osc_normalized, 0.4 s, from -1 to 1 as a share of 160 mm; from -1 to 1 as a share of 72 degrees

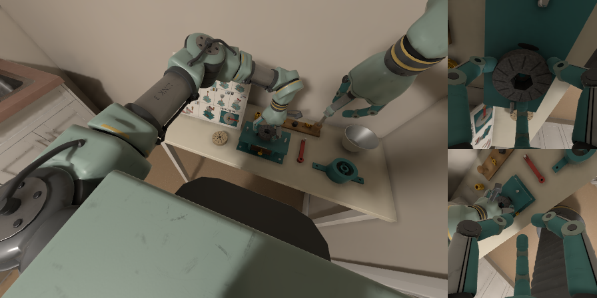R 470 -141 369, 31 6 -95, -90 -29 -32, 29, tips 0 -23 147, 19 11 146, -19 11 146. L 558 -1 105, -1 2 -100, -72 -70 -1, 73, tips 0 44 146, 38 -23 146, -39 -23 146. Base. Camera 92 24 639, 49 20 -85, 37 -93 0

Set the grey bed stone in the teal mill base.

[0.000, 0.000, 0.000, 0.000, 0.000, 0.000, 0.59, 0.000, 0.000, 0.000, 0.000, 0.000, 0.000, 0.000, 0.000, 0.000, -0.001, 0.001, -0.056, 0.001, 0.004, 0.001, 0.18, 0.000, 0.000, 0.000, 0.000, 0.000, 0.000, 0.000, 0.000, 0.000, 0.000, 0.000, 0.000]
